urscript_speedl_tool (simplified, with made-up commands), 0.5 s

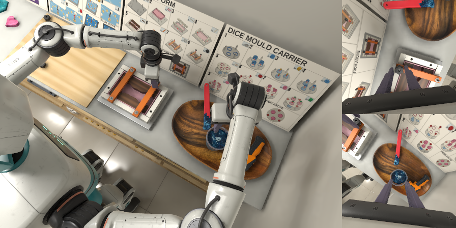R 178 750 211, 0 100 0, 100 0 -1, 45. L -63 878 454, 0 100 1, -8 1 -100, 38. Base. Camera 962, 0 94 33, 100 0 0

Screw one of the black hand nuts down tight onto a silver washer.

right: speedl(in_tool([0.000, 0.000, 0.000, 0.00, 0.00, 0.00]), a=5)
right: rq_move(166)
left: speedl(in_tool([0.000, -0.001, -0.001, 0.00, 0.00, -2.06]), a=5)
left: rq_move(180)
set_base([0.000, 0.000, 0.000])
